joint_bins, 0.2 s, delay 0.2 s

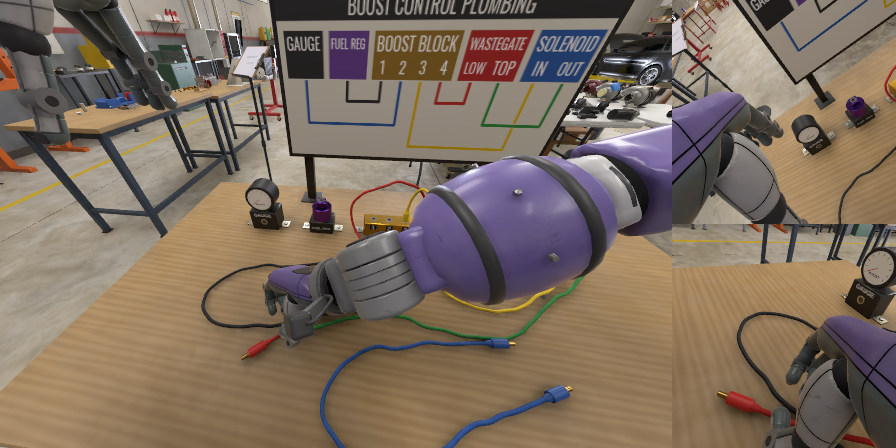R joints 138 22 -114 128 48 -37 97, 363 118 880, -24 29 -93, 75 66 2, 14, tips 17 26 107, 17 68 108, 7 43 74, -10 40 66. L joints 161 64 -74 119 99 -105 56, 405 233 1180, 0 0 -100, -100 0 0, 96, tips 15 12 123, 21 -106 124, 4 -106 125, -13 -107 122. Torso joints 337. Base. Camera 197 9 1228, 77 8 -63, 10 -100 0

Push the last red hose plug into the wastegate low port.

128 128 128 128 128 128 128 39 128 128 128 128 128 128 128 128 128 128 128 128 128 128 128 128 128 128 128 255 128 128 128 128 128 128 128 128 128 128 128 128 128 128 128 128
